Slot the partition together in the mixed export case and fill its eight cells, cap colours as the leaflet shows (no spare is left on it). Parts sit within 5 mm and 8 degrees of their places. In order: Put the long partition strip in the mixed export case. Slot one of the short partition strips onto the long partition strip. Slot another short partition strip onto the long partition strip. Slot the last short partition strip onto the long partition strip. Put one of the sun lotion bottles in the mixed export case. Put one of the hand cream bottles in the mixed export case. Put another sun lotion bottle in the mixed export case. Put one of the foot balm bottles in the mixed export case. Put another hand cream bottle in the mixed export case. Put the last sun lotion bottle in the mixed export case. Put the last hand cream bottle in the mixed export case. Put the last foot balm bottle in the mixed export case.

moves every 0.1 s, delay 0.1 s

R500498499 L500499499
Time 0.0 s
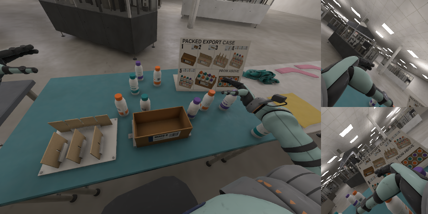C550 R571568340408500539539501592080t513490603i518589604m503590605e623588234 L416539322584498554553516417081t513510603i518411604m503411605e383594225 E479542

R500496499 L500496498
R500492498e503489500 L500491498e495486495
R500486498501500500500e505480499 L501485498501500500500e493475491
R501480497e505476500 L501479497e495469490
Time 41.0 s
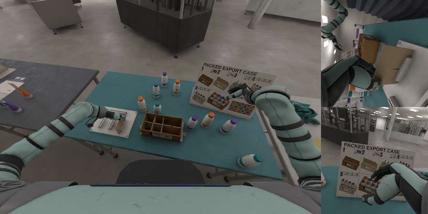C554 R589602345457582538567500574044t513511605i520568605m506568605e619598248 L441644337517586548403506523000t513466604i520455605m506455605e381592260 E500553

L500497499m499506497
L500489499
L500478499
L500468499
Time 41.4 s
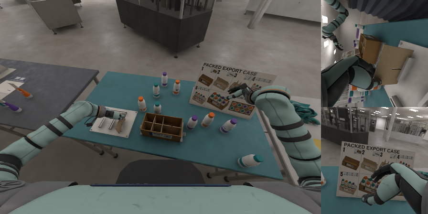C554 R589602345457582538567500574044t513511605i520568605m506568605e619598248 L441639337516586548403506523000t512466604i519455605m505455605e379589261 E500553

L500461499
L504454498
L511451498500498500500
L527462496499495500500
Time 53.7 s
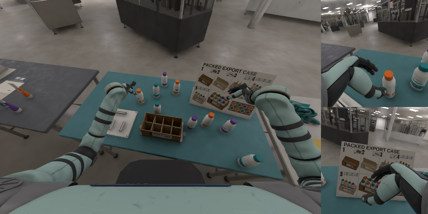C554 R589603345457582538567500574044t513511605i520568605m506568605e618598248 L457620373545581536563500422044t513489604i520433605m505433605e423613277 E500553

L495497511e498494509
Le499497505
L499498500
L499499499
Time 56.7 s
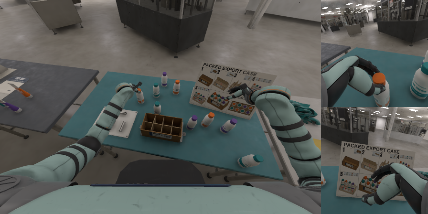C554 R589603345457582538567500574044t513511605i520568605m506568605e618598248 L462631383545581537563500422026t513482604i520444606m506444605e427611282 E500553

L498464499500509500500e487489510
L498452500500512500500t501489498i499507498m500505498e484484515
L498447500500513500500t502488498e486482518
L499446499500514499500t502486497i499508498m499506498e488480519
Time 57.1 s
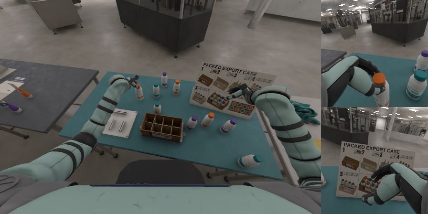C554 R589603345457582538567500574044t513511605i520568605m506568605e618598248 L462615383550582530551500414025t512482604i520444606m506444605e422605288 E500553

L505447494500516499500e490480518
L513452487500517500500e493482515
L524468477500515500500
L533483469500514500500
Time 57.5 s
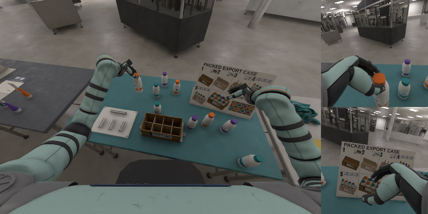C554 R589602345457582538567500574044t513511605i520568605m506568605e619598248 L467594379555581518530500405025t512482605i521444606m505444605e419599293 E500553

L538493464500513500500
L539497463500512499500
L539499464499512499500
L539500464499511500500
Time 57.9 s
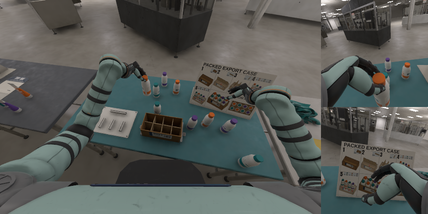C554 R589602345457582538567500574044t513511605i520568605m506568605e618598248 L483592364558581508512501401025t512482605i521444606m505444605e423602292 E500553

L538503464500509500500
L538506463500506499500
L538508463499504499500
L537509464
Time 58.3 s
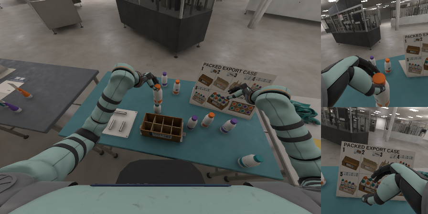C554 R589602345457582538567500574044t513511605i520568605m506568605e618598248 L500595348558581501501501400025t512482605i521444606m505445605e430607288 E500553

L537510465500501500500e514505495
L537511465500501500500e506499502
L534510467e506496505
L528510471e505495508
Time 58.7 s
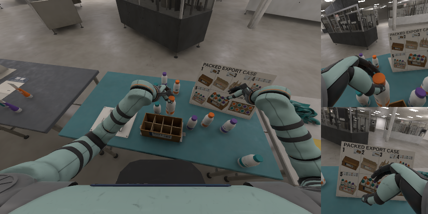C554 R589603345457582538567500574044t513511605i520568605m506568605e618598248 L517600333558581500499501400025t512482605i521444606m505445605e435608288 E500553

L517510481e501496505
L507511491
L501506496
hold
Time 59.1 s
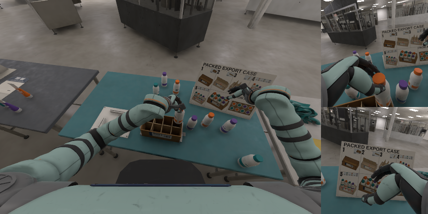C554 R588603345457582538567500574044t513511605i520568605m506568605e618598248 L524606326558581500499500400025t513482605i521444606m505445605e435608288 E500553

hold
Lt503486497i498508497m501505498
hold
L499500500500500501500
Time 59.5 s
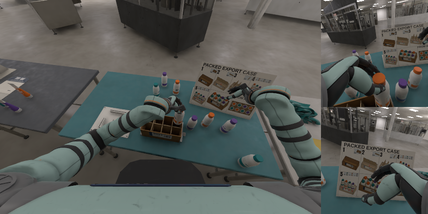C554 R589603345457582538567500574044t513511605i520568605m506568605e618598248 L524606326558581499499500400025t513482605i520444605m505445605e435608288 E500553

L499503500
L499504500499500501500
L498503499
L498503499
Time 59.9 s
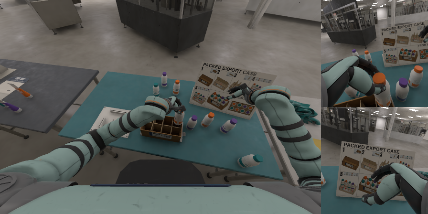C554 R589603345457582538567500574044t513511605i520568605m506568605e618598248 L524608327557582499499499400025t514482605i520444605m506445605e435608288 E500553

L499504499
L499504499
L499504499t500486497i499508498
L499504498
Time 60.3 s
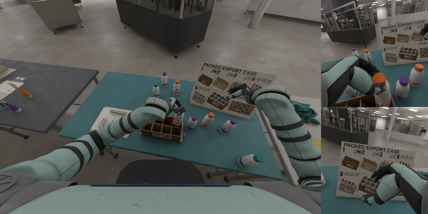C554 R589603345457582538567500574044t513511605i520568605m506568605e618598248 L524610327557582499499499400025t514482605i520444605m506445605e434609287 E500553

L498503498
L498502499
hold
L499498499
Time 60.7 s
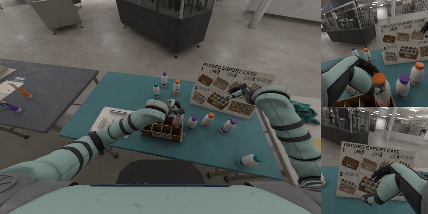C554 R589603345457582538567500574044t513511605i520568605m506568605e618598248 L524612327557582499499499400025t512482605i520444605m506445605e434609286 E500553

hold
hold
hold
L499505499
L498513499501500500500
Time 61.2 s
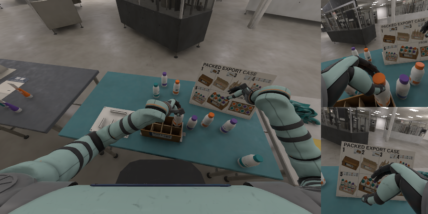C554 R589603345457582538567500574044t513511605i520568605m506568605e618598248 L524613327557582499499499400025t512482605i520444605m506445605e433609286 E500553

L498520499
L498524498e492503494
L498525498t503486497
L498524499
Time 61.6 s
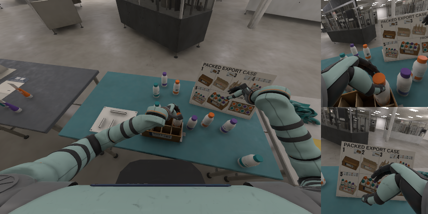C554 R589603345457582538567500574044t513511605i520568605m506568605e618598248 L524624327557582499499500400025t512482605i520444605m506445605e430611283 E500553

L498518499
L498512499t501489498i499506499m500503499
L499506499t500496500i500502500m500501500
L499501498t499500500i500499500m500499500
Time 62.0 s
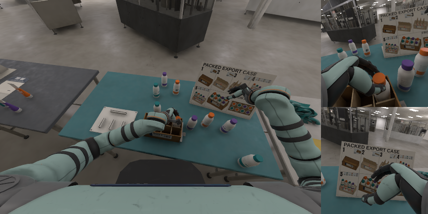C554 R589603345457582538567500574044t513511605i520568605m506568605e618598248 L524631327557582499499500400026t513482605i520443606m506444605e429612281 E500553

Lt500501500m500499500
Lt500502500i500498500m500498500
Lt500503500i500498500m500497500
Lt500505500i500493500m500493500
Lt500503500m500493500
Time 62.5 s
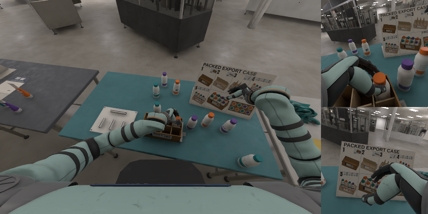C554 R589603345457582538567500574044t513511605i520568605m506568605e618598248 L524631327557582499499500400031t513485605i520441606m506442605e429613281 E500553

hold
hold
Lt500499500
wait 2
L498489500
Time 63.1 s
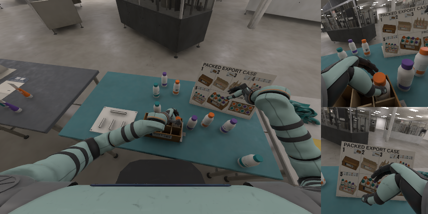C554 R589603345457582538567500574044t513511605i520568605m506568605e618598248 L524631327557582499499500400039t513487605i520435606m506435605e429613281 E500553

L496480503500499500500t500502500i500498500m499497501
L490478515500497500500e498492511
L483480528501494499500i500498500m500497500e494489514
L476487537501491499500t500502500e491490512
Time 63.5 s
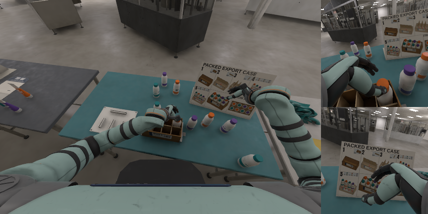C554 R589603345457582538567500574044t513511605i520568605m506568605e618598248 L521623332557582501502500400042t513488605i520433606m505433606e428610285 E500553

L473494541501490499500
L472497543500490499500
L472497543500490499500
L473497542501490499500e494488510
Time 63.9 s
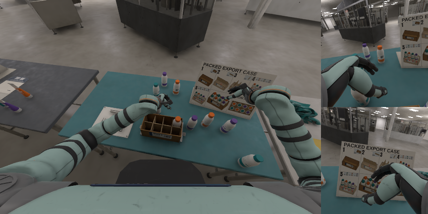C554 R589602345457582538567500574044t513511605i520568605m506568605e618598248 L510621350557582509517500401044t513489605i520433605m506432605e425605289 E500553

L473497542501490499500e495487511
L472498543501490499500e498488511
L473498543501490499500e501489512
L473497543501490499500e503488513
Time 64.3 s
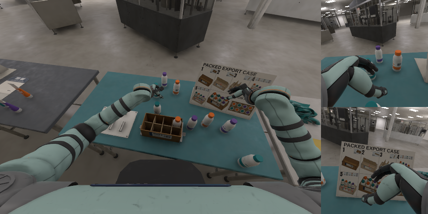C554 R589603345457582538567500574044t513511605i520568605m506568605e618598248 L498621370557581518531500405044t513489605i520433605m506432605e423600294 E500553

L473497542501490500500e504486514
L475497539501490500500
L477497535501491499500
L483498525501494499500
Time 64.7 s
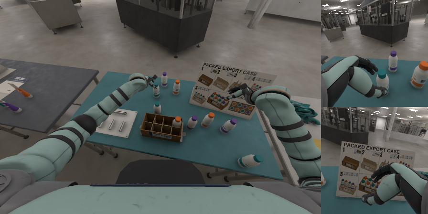C554 R589602345457582538567500574044t513511605i520568605m506568605e618598248 L487620389554580526544499410044t513489605i520433605m506432605e426594300 E500553

L489498515501496500500
L495498506
hold
hold
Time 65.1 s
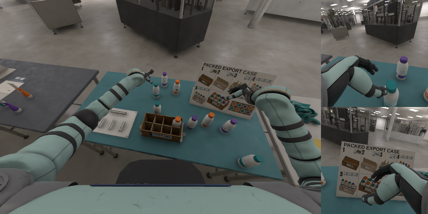C554 R589602345457582538567500574044t513511605i520568605m506568605e618598248 L483620395553579529548500412044t513489605i520433605m506432605e427592301 E500553

L504506500501499500500
L510514501
L513519503
L514519505t500497500i500503500m500503500
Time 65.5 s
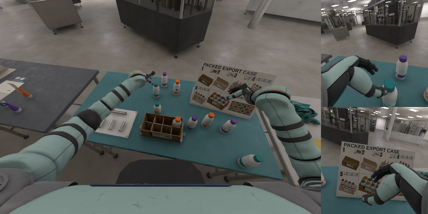C554 R589602345457582538567500574044t513511605i520568605m506568605e619598248 L487624396553579530549500413044t513489605i520433605m506432605e432593302 E500553

L512516505t500494500i500505500m500505500
L508512503i500505500
L503506501t500495500i500506500m500505500
Lt500495500i500506500m500505500
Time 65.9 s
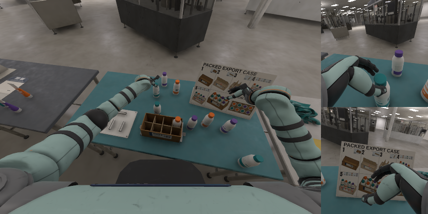C554 R589603345457582538567500574044t513511605i520568605m506568605e618598248 L491631398553579530549500413035t513484605i520437606m506436605e437593302 E500553

L499498499t500495500i500506500m500505500
Lt500494500i500506500m500505500
Lt500500499i500501499m500505500
Li499501499m500505500
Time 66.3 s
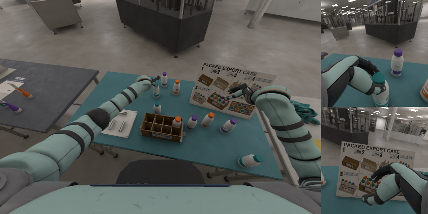C554 R589602345457582538567500574044t513511605i520568605m506568605e618598248 L492632398553579530549500413027t513482605i521442606m506442605e438593303 E500553

Lt500494498i499504499m500501499
Lt500487498i499506499m500502499
L499497498t501485497i499507499
L499489497m499503499
